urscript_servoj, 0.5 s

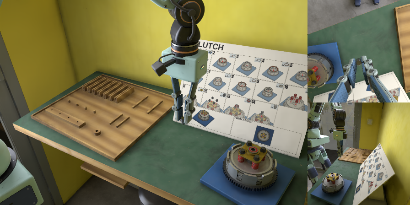R joints 1 31 -26 102 17 52 -43, 486 -170 175, 0 1 -100, -15 99 1, 15. Torso joints 401. Base. Camera 8 -545 610, 59 60 -54, 69 -72 -6
servoj([0.0109, 0.5351, -0.4545, 1.7847, 0.3024, 0.8992, -0.7512])
rq_move(228)
set_torso([0.401])
set_base([0.000, 0.000, 0.0000])

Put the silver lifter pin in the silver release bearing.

servoj([0.2342, 0.7471, -0.4771, 1.4156, 0.3749, 1.0702, -0.8513])
rq_move(237)
set_torso([0.400])
set_base([0.000, 0.000, -0.0005])
